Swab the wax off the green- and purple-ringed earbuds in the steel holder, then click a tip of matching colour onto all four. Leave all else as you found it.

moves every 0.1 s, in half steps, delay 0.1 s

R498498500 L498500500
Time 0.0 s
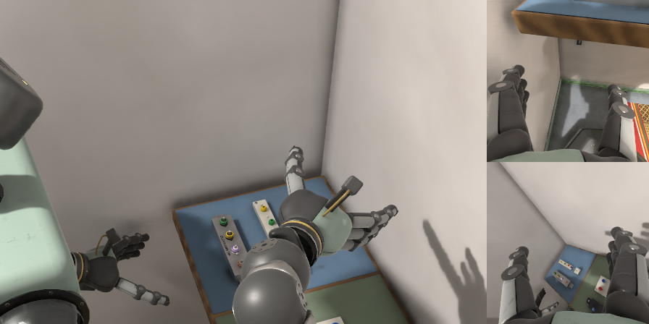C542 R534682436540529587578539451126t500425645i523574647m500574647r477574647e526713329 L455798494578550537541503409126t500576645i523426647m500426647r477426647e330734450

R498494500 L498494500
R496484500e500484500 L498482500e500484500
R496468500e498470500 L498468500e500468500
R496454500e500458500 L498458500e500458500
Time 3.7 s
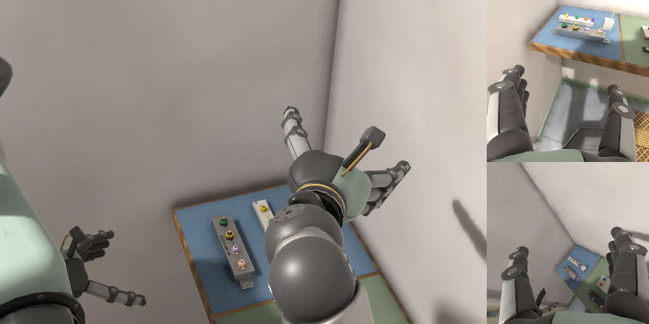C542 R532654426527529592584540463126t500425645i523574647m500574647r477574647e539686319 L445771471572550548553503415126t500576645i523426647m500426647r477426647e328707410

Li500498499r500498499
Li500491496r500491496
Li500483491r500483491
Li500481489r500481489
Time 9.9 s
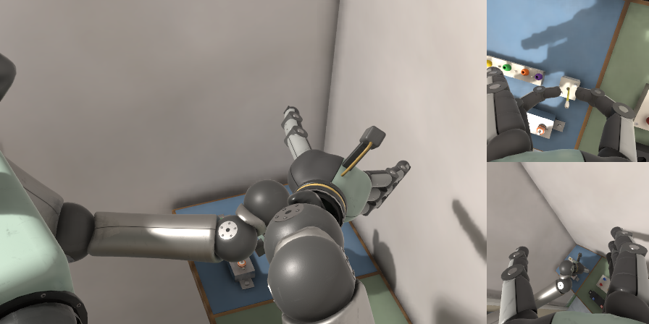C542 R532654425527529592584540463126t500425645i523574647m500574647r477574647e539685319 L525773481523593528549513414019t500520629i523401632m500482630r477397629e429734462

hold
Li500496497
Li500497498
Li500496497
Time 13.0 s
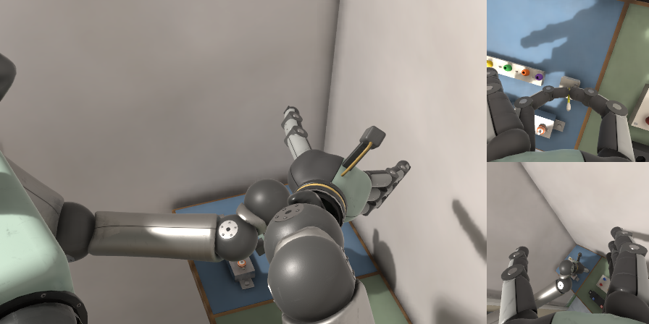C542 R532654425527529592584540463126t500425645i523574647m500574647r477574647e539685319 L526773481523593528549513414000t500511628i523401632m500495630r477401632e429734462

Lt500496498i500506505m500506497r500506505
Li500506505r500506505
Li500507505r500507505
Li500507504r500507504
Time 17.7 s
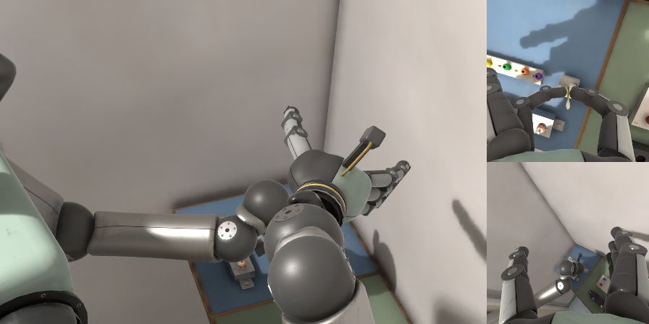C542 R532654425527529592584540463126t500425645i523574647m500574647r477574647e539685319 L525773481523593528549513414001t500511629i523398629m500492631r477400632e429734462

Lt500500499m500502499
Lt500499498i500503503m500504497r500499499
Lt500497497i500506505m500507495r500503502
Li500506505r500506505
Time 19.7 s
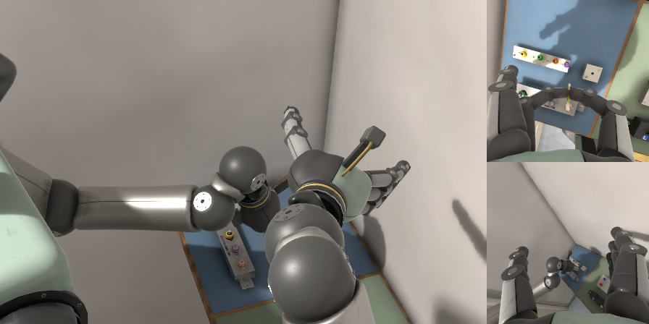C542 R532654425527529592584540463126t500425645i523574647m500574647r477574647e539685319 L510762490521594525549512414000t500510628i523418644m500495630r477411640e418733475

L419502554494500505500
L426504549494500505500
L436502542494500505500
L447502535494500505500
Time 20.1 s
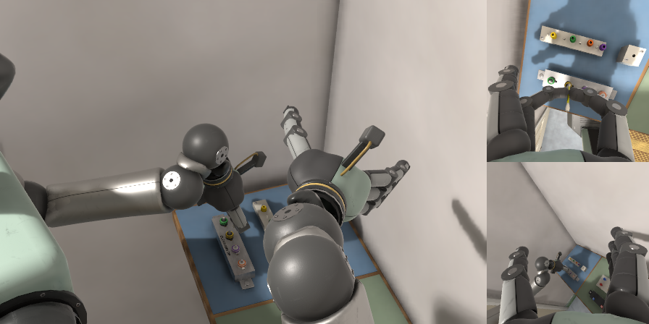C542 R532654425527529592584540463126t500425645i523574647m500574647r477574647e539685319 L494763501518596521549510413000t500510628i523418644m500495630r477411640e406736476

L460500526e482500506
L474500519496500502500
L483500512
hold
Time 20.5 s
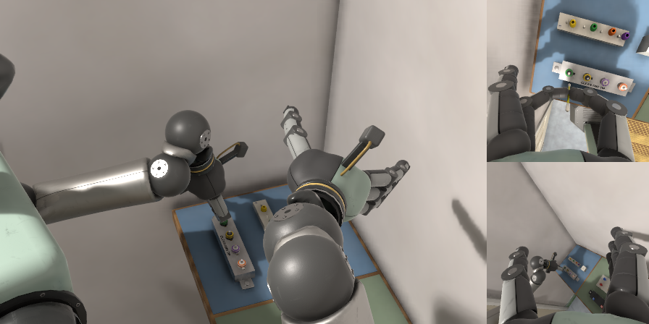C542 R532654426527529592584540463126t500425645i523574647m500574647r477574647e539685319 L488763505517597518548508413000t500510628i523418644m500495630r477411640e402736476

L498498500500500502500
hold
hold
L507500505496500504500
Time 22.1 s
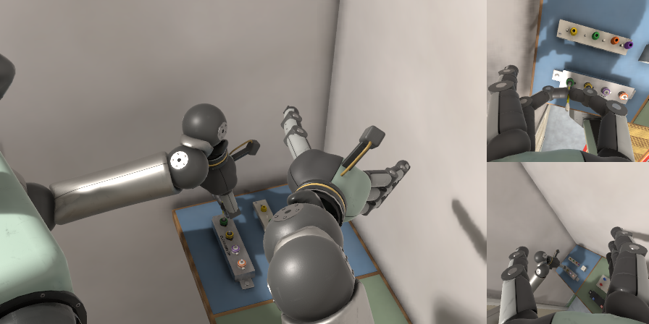C542 R532654425527529592584540463126t500425645i523574647m500574647r477574647e539685319 L493765508512598513548506412000t500509628i523418644m500494630r477411640e410735475

L496500500
L498502496
L499502494
L500500496
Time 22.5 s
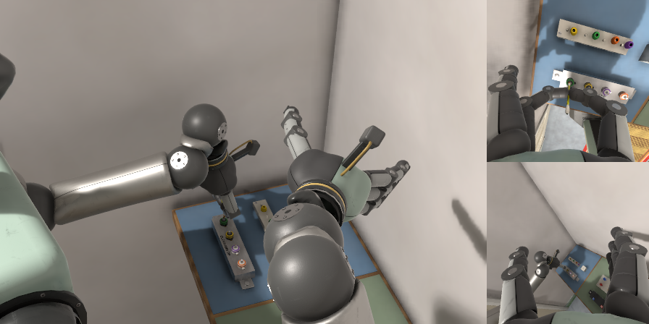C542 R532654426527529592584540463126t500425645i523574647m500574647r477574647e539685319 L493766508512598513548506412000t500509628i523418644m500494630r477411640e410736475

L500498500
L498498502
L496498504
L494498503
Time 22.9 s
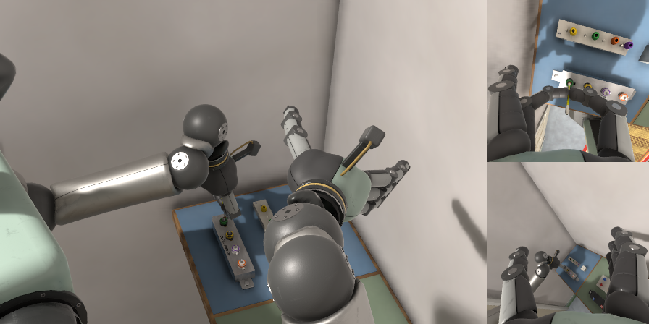C542 R532654425527529592584540463126t500425645i523574647m500574647r477574647e539685319 L493766508512598513548506412000t500509628i523418644m500494630r477411640e410735475

L496498498
L498498496
L500498496
L502498496
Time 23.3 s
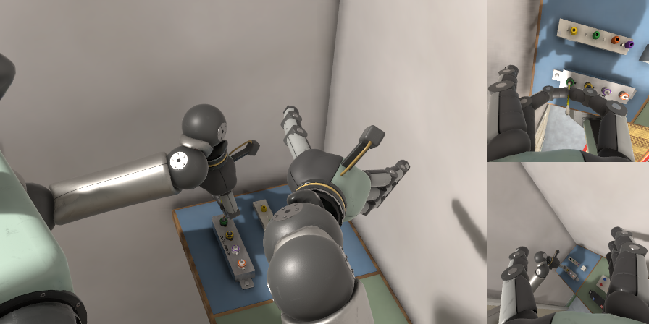C542 R532654426527529592584540463126t500425645i523574647m500574647r477574647e539685319 L492766508512598513548506412000t500509628i523418644m500494630r477411640e410735475

L502498500
L498500502
L496500504
L494498503
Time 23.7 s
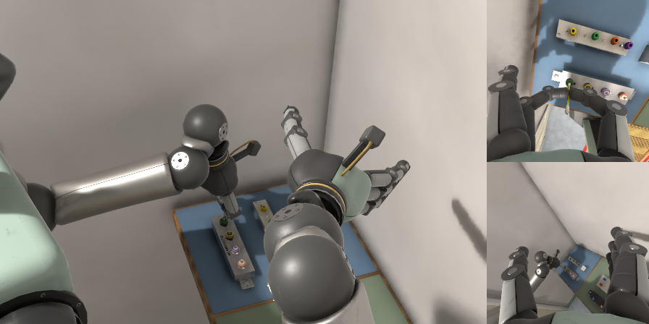C542 R532654425527529592584540463126t500425645i523574647m500574647r477574647e539685319 L493766508512598513548506412000t500509628i523418644m500494630r477411640e410736475

L496498498
L498498496
L500498496
L500498496
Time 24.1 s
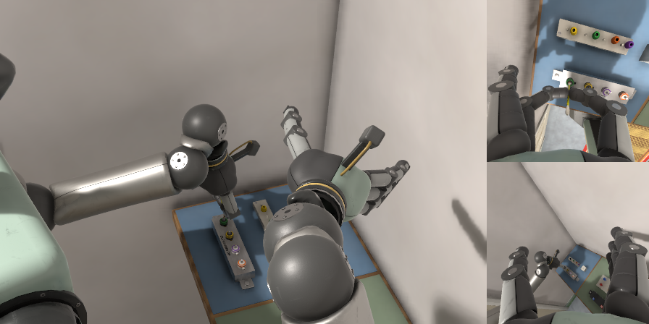C542 R532654426527529592584540463126t500425645i523574647m500574647r477574647e539685319 L493766508512598513548506412000t500509628i523418644m500494630r477411640e410735475

L500500500
hold
L498498502
hold
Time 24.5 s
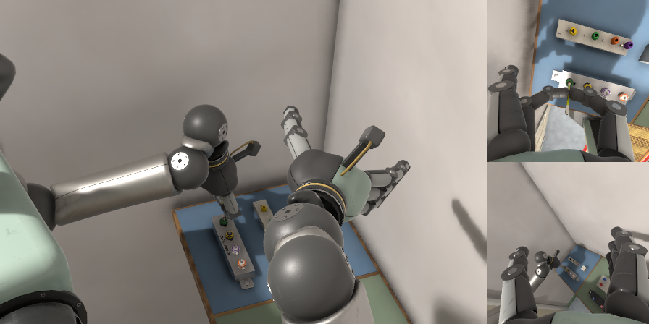C542 R532654426527529592584540463126t500425645i523574647m500574647r477574647e539685319 L493766508512598513548506412000t500509628i523418644m500494630r477411640e410735475

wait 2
L496498500
L494500501
hold
L498498496
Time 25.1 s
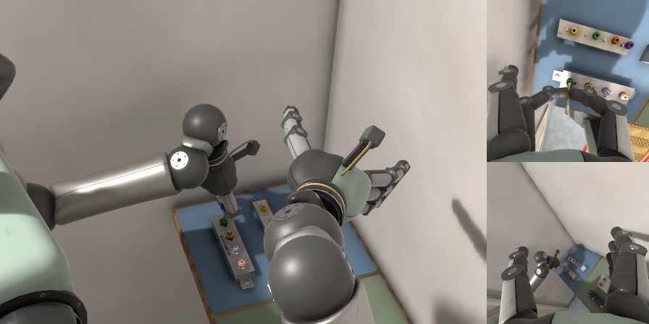C542 R532654426527529592584540463126t500425645i523574647m500574647r477574647e539685319 L492766508512598513548506412000t500509628i523418644m500494630r477411640e410736475

L499498494
L502498496
L500498500
L498500504
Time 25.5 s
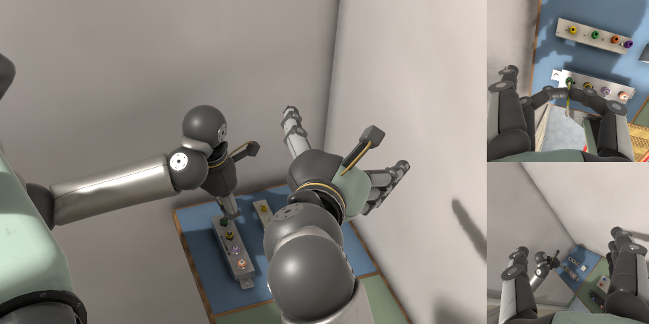C542 R532654425527529592584540463126t500425645i523574647m500574647r477574647e539685319 L493766508512598513548506412000t500509628i523418644m500494630r477411640e410736475

L496500504
L494498503
L496498498
L498498496
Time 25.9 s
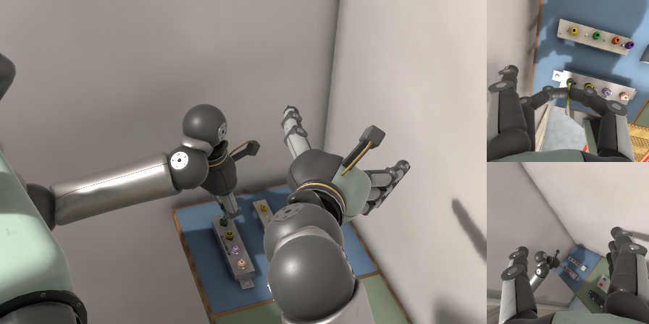C542 R532654426527529592584540463126t500425645i523574647m500574647r477574647e539685319 L492766508512598513548506412000t500509628i523418644m500494630r477411640e410736475

L499498494
L502498496
L500498500
L498500504
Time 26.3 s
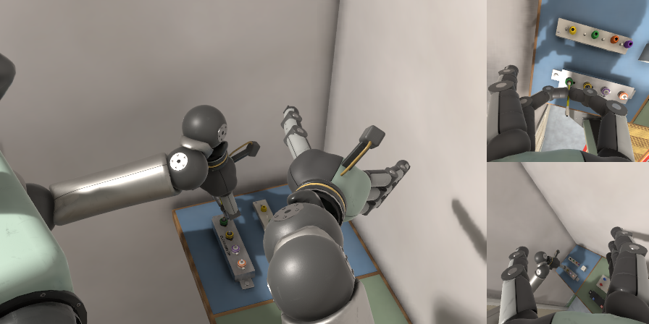C542 R532654425527529592584540463126t500425645i523574647m500574647r477574647e539685319 L493766508512598513548506412000t500509628i523418644m500494630r477411640e410736475

L496500504
L494498503
L496498498
L498498496
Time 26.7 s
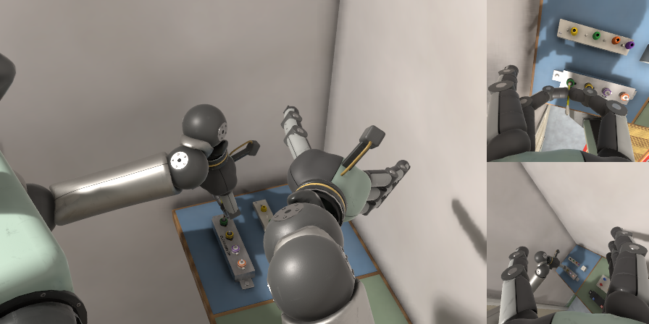C542 R532654426527529592584540463126t500425645i523574647m500574647r477574647e539685319 L492766508512598513548506412000t500509628i523418644m500494630r477411640e410736475

L499498494
L502498496
L502498500
L498500504
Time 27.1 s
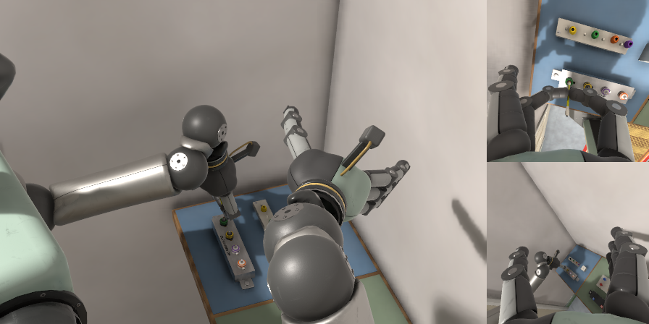C542 R532654425527529592584540463126t500425645i523574647m500574647r477574647e539685319 L493766508512598513548506412000t500509628i523418644m500494630r477411640e410736475

L496500504
L494498503
L496498498
L498498496
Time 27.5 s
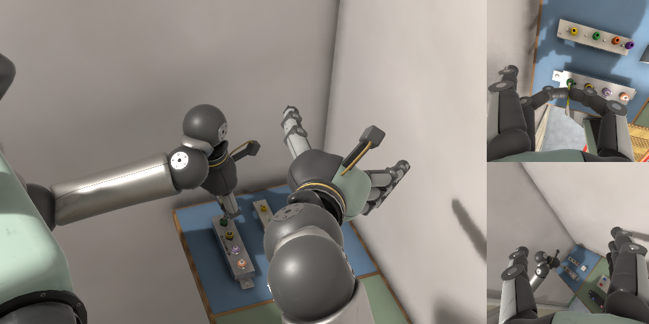C542 R532654426527529592584540463126t500425645i523574647m500574647r477574647e539685319 L492766509512598513548506412000t500509628i523418644m500494630r477411640e410736474

L499498494
L500498496
L500498500
L498498504
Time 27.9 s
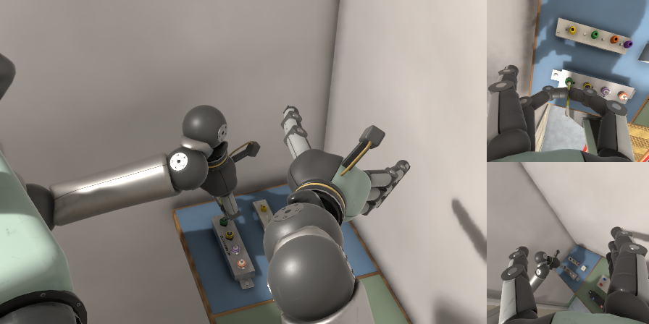C542 R532654425527529592584540463126t500425645i523574647m500574647r477574647e539685319 L493766508512598513548506412000t500509628i523418644m500494630r477411640e410736475

L496496502
L494492497
L485490491
L477490490
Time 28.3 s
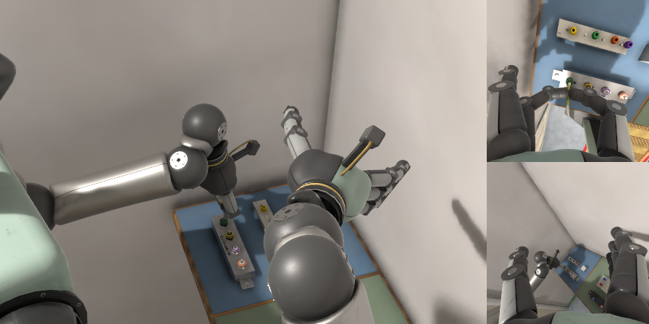C542 R532654426527529592584540463126t500425645i523574647m500574647r477574647e539685319 L492765508512598513548506412000t500509628i523418644m500494630r477411640e409735475

L477492490
L481494490
L487498493
L496500496498500500500
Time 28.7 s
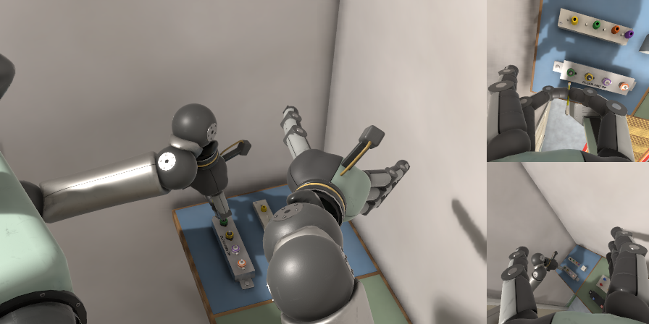C542 R532654426527529592584539463126t500425645i523574647m500574647r477574647e539685319 L488763506512598514548506413000t500509628i523418644m500494630r477411640e404736476

hold
hold
L504498504497500506500e520498498
L513496509493500515500e542504478
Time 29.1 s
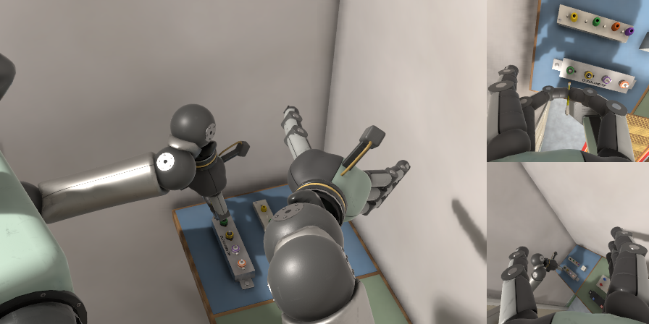C542 R532654426527529592584540463126t500425645i523574647m500574647r477574647e539685319 L488764505512599512548505412000t500509628i523418644m500494630r477411640e406736476

L515498511492500517500e553512449
L513502507495500511500e542510456
L511504505e524500482
L509504507500500500500t500493496m500513491
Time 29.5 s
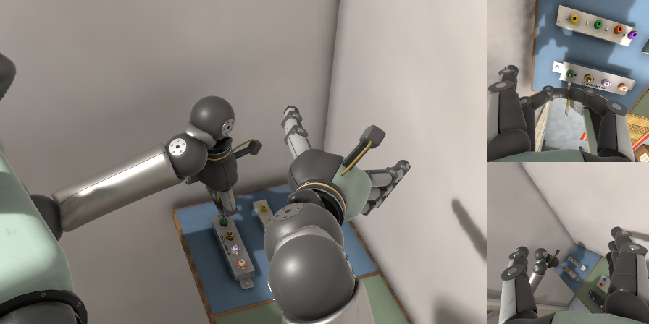C542 R532654425527529592584540463126t500425645i523574647m500574647r477574647e539685319 L491764507502600507547506412000t500509628i523418644m500494630r477411640e414737469

L505504506
L500506502
L500504500
L498502498
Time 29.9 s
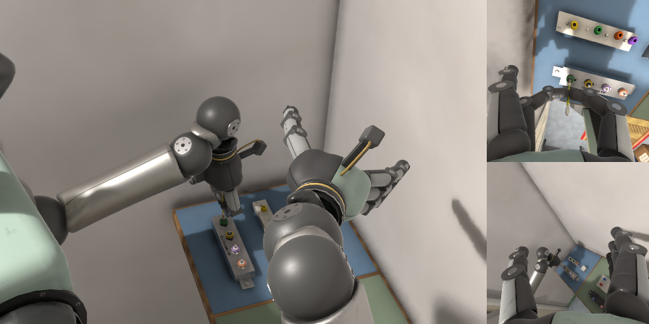C542 R532654426527529592584540463126t500425645i523574647m500574647r477574647e539685319 L492766508502600507547505412000t500509628i523418644m500495630r477411640e416737468

hold
L498500500
hold
hold
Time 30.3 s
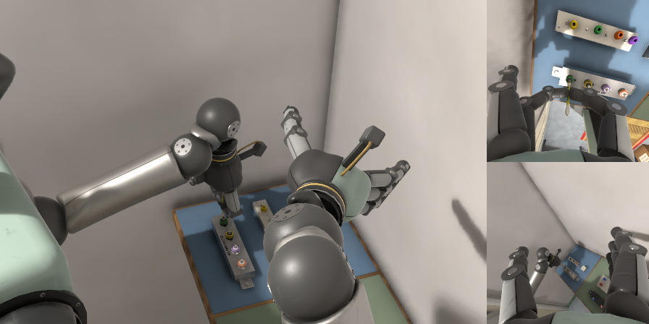C542 R532654425527529592584540463126t500425645i523574647m500574647r477574647e539685319 L492766508502600507547505412000t500509628i523418644m500495630r477411640e415737468

L496500502
hold
hold
L498500498
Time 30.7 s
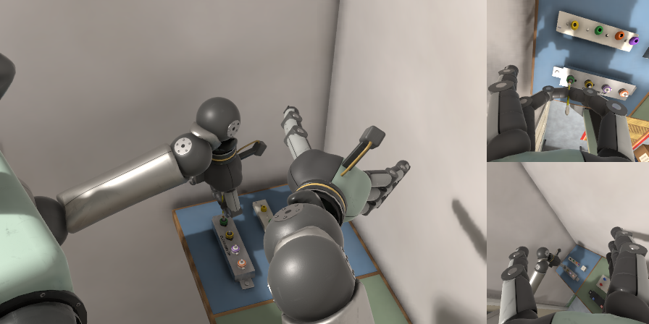C542 R532654425527529592584540463126t500425645i523574647m500574647r477574647e539685319 L492766508502600507547505412000t500509628i523418644m500495630r477411640e415737468

L500500496
L502500496
hold
L498500504
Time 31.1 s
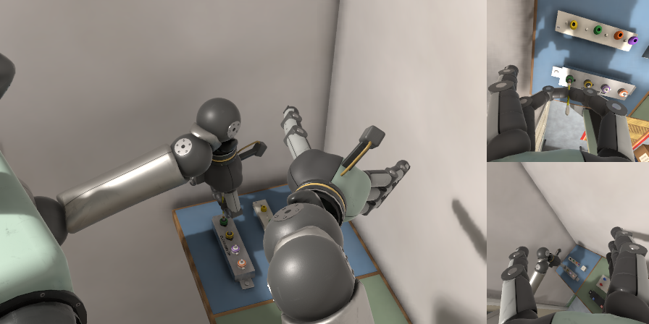C542 R532654425527529592584540463126t500425645i523574647m500574647r477574647e539685319 L493766508502600507547505412000t500509628i523418644m500495630r477411640e416737468

hold
L494500503
hold
L496500498
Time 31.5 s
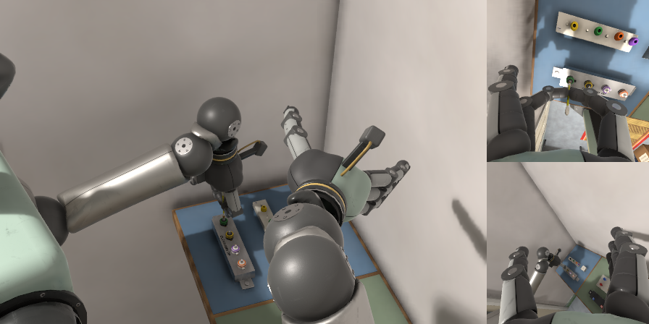C542 R532654425527529592584540463126t500425645i523574647m500574647r477574647e539685319 L492766508502600507547505412000t500509628i523418644m500495630r477411640e415737468

L500500496
L502500496
L502500500
L500500502
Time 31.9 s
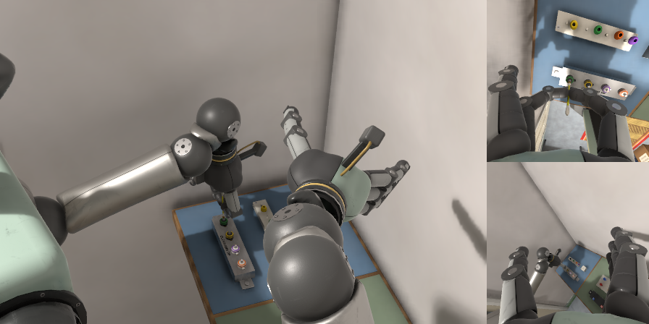C542 R532654425527529592584540463126t500425645i523574647m500574647r477574647e539685319 L493766508502600507547505412000t500509628i523418644m500495630r477411640e416737468

L496500504
L494500505
L494500501
L496500496
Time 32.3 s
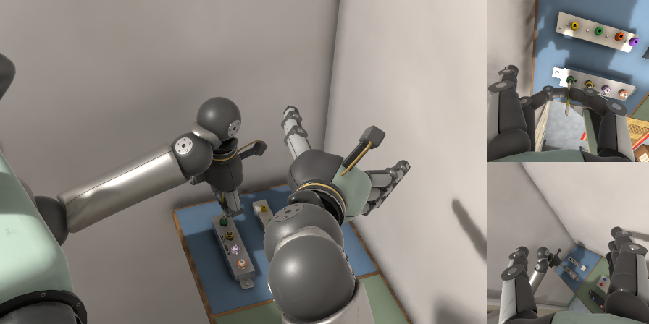C542 R532654425527529592584540463126t500425645i523574647m500574647r477574647e539685319 L492766508502600507547505412000t500509628i523418644m500495630r477411640e415737468

L499500494
L502500496
L502500500
L500500504
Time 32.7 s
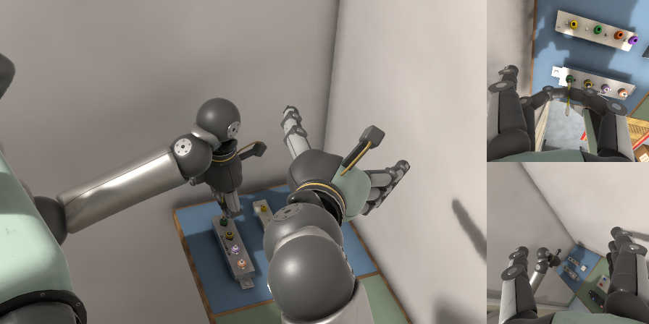C542 R532654425527529592584540463126t500425645i523574647m500574647r477574647e539685319 L493766508502600507547505412000t500509628i523418644m500495630r477411640e416737468

L496500504
L494500503
hold
L496500496
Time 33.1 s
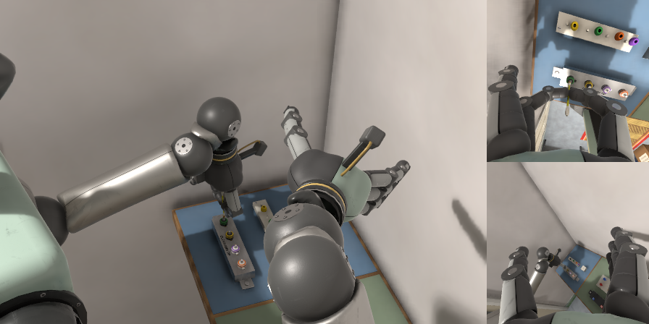C542 R532654425527529592584540463126t500425645i523574647m500574647r477574647e539685319 L492766508502600507547505412000t500509628i523418644m500495630r477411640e415737468

L500500496
L502500496
L502500498
L498498502
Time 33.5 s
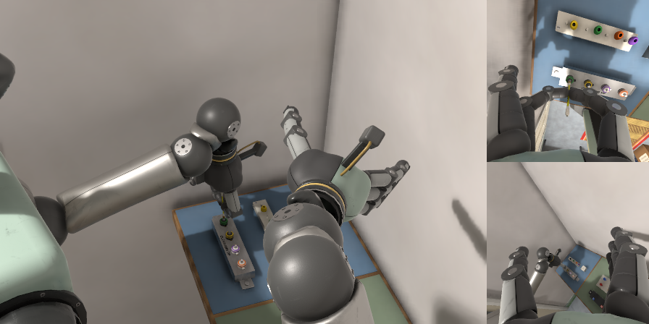C542 R532654425527529592584540463126t500425645i523574647m500574647r477574647e539685319 L493766508502600507547505412000t500509628i523418644m500495630r477411640e416737468

L496496502
L494492501
L485490493
L479490488
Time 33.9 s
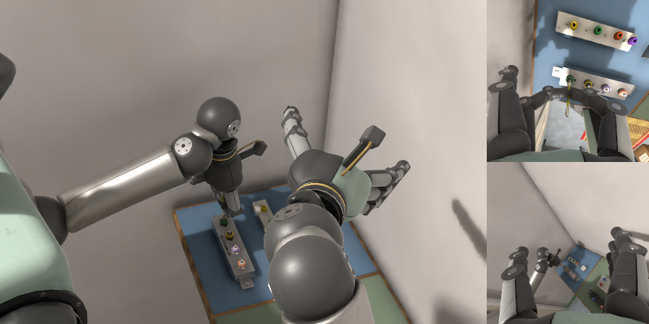C542 R532654426527529592584540463126t500425645i523574647m500574647r477574647e539685319 L491764507502600507547505412000t500509628i523418644m500495630r477411640e414737468

L479492488e490510481
L479494490e495514468
Le498508478
hold
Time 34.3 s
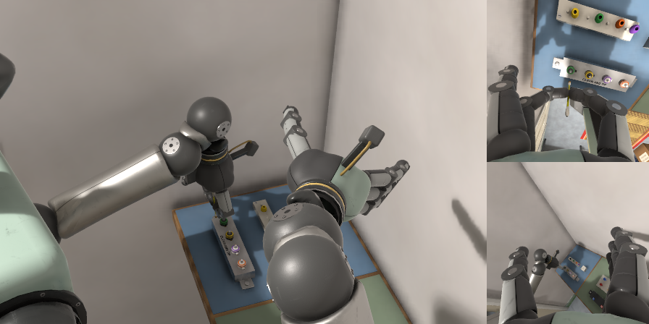C542 R532654425527529592584540463126t500425645i523574647m500574647r477574647e539685319 L488763505502600507547505412000t500509628i523418644m500495630r477411640e412739464

L498500500
hold
hold
hold
R496496498
